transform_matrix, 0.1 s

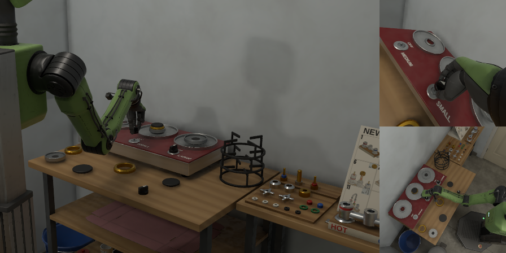R 644 -119 931, 0 0 -100, 99 11 0, 28, tips 15 26 124, 24 69 125, 6 69 125, -10 43 56. Base. Camera -1132 -932 1559, 91 29 -30, 31 -95 2
matrix: -0.108 0.994 0.003 0.644 0.994 0.108 -0.001 -0.119 -0.001 0.003 -1.000 0.931; gripper: 0.028; thumb: 0.015 0.026 0.124; index: 0.024 0.069 0.125; middle: 0.006 0.069 0.125; ring: -0.010 0.043 0.056
base: 0.000 0.000 0.000

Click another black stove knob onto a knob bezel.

matrix: -0.108 0.994 0.003 0.643 0.994 0.108 0.001 -0.118 0.001 0.003 -1.000 0.925; gripper: 0.014; thumb: 0.016 0.038 0.122; index: 0.023 0.064 0.124; middle: 0.006 0.062 0.123
